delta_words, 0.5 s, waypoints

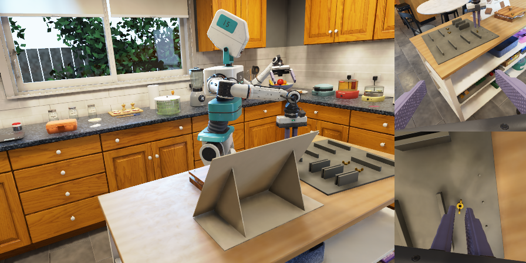R 422 468 1222, 0 100 0, -100 0 -4, 19. L 611 222 1940, -3 50 -86, -100 3 5, 128. Base. Camera 535, -2 28 96, 100 6 0

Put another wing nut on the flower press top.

R down 36 tipaway 0
